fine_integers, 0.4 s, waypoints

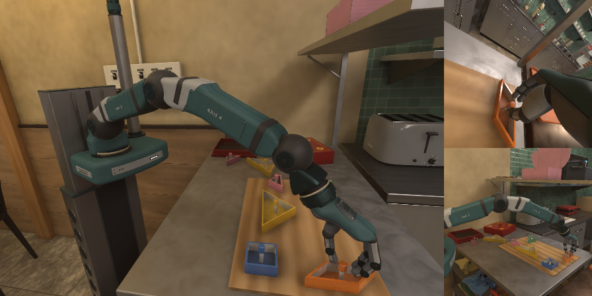R 832 37 67, 0 0 -100, 100 3 0, 23, tips 15 27 124, 21 64 126, 4 66 125. Base. Camera 866 -381 431, -58 74 -32, 79 61 -4
83151,3738,6722,-21889,-22504,25,2346,1501,2661,12440,2129,6416,12569,438,6597,12532,0,0,0

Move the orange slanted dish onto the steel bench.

83117,3980,5283,-21848,-22638,-37,941,1520,3290,12443,2129,5469,12577,440,5801,12535,1,1,1
